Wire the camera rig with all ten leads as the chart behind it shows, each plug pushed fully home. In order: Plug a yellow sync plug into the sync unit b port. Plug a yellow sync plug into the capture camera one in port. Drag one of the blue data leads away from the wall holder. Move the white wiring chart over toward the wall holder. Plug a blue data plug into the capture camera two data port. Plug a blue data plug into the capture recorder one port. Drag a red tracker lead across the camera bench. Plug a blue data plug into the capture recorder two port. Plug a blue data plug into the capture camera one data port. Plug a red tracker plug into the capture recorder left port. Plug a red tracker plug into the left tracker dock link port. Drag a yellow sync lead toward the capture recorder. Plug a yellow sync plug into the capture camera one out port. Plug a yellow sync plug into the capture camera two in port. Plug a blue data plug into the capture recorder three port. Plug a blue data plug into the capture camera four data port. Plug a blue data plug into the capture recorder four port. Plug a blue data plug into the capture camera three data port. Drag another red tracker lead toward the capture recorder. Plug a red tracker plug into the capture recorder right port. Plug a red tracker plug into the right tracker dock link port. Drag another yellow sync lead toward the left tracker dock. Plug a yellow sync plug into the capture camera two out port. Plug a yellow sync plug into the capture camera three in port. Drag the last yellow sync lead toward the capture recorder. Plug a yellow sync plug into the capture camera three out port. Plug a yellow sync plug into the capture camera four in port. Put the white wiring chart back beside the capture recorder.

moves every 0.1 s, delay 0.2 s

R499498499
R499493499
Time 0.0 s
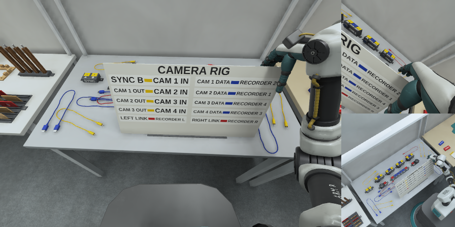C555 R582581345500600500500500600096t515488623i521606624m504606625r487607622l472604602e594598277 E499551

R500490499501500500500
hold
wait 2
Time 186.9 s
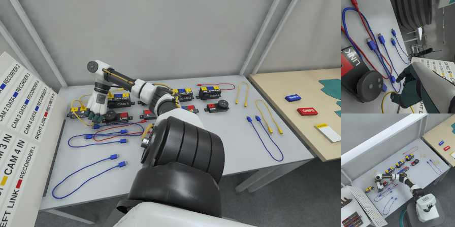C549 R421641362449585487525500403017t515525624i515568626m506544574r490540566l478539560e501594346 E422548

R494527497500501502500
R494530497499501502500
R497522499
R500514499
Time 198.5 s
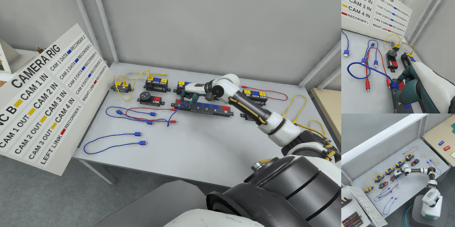C553 R522635373465594494431479569004t515534624i515561626m507545562r490543556l478542550e597594291 E471550

R511489536488525518500t502514496i503484495
R511489535488525518500t501513496i502485495
R511490535488525518500t501514495i502484494
R510489535488525518500
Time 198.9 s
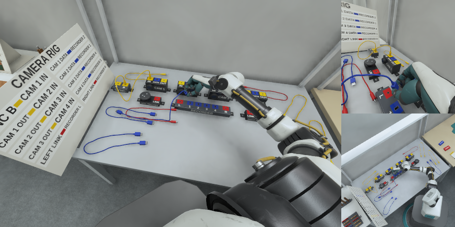C553 R526630387441581496463479591004t515534624i515561626m507545562r490543556l478542550e594595293 E471550

R510489534489525518500t501513496i502486495
R509491532489524517500t502517495i503484495
R508494528490521515500t502519493i503481493
R506500522492517512500t502518494i503482494
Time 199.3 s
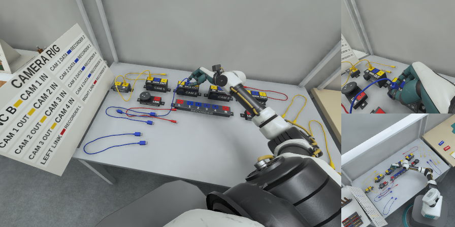C553 R530626401424565506499489599004t515534624i515560626m507545562r490543556l478542550e589600296 E471550

R504505516494513509500t502515495i503484494
R502505509497508505500t502513496i502486495
R501501503499503502500
R500499499
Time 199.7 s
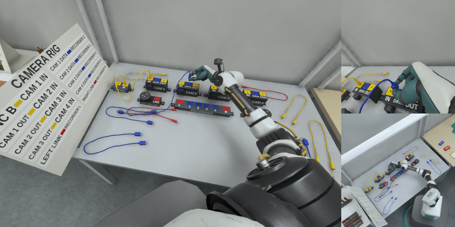C553 R532627409418555515517499598004t515534624i516561626m507545562r490543556l478542550e583604297 E471550

hold
hold
hold
hold
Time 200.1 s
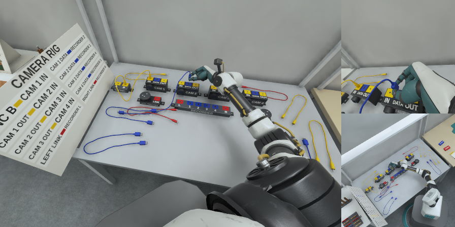C553 R532628409418555516518499598004t515534624i515561626m507545562r490543556l478542550e583604297 E471550

R500497498
hold
hold
hold
R499505499499501503500
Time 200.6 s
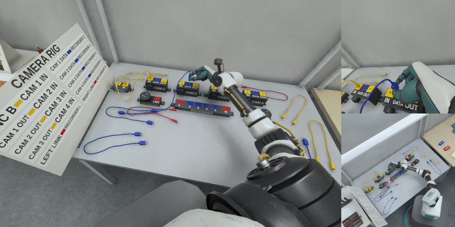C553 R532628409418555515518499598004t515534624i515561626m507545562r490543556l478542550e583604297 E471550

R499512500498501505500
R499514500
R499509500
R499506499
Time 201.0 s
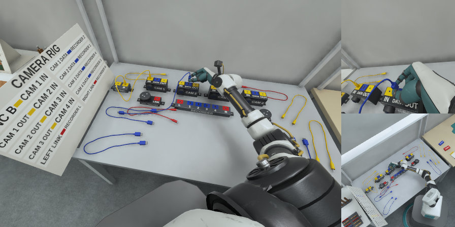C553 R532631409416551515519502598004t515534624i515561626m507545562r490543556l478542550e582605297 E471550

R499505498
R500503498
R500502499
hold
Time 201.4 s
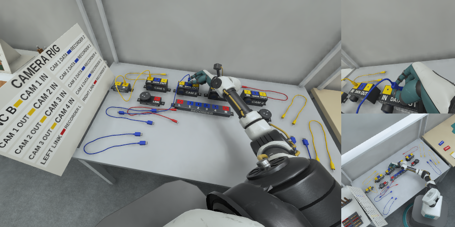C553 R532634409415551515519501598004t515534624i515561626m507545562r490543556l478542550e581606297 E471550

R499501499t502516494i503484494
Rt502519493i503481493
Rt502522492i504479492
R499500498t502524490i504476490
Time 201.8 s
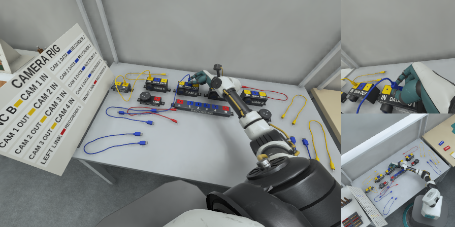C553 R532634410416551515519501598004t516534624i515560626m507545562r490543556l478542550e580606298 E471550

Rt502527489i504473489
Rt502528488i501472487
Rt506523490i498476489
R499501499t508529487i501472486
